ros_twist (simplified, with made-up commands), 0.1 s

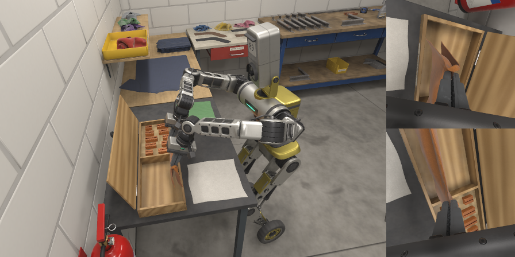R 529 -19 1029, 39 -10 -92, 89 -21 40, 2. L 568 146 1030, 40 -9 -91, 89 -21 41, 2. Base. Camera 720 873 1793, -25 -74 -62, -93 36 -5

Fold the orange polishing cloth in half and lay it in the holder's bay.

right_twist: {linear: {x: 0.134, y: 0.002, z: -0.034}, angular: {x: -0.06, y: -0.27, z: 0.00}}
right_gripper: {position: 0.004}
left_twist: {linear: {x: 0.135, y: 0.000, z: -0.035}, angular: {x: -0.05, y: -0.24, z: 0.00}}
left_gripper: {position: 0.005}
cmd_vel: {linear: {x: 0.000, y: 0.000}, angular: {z: 0.00}}
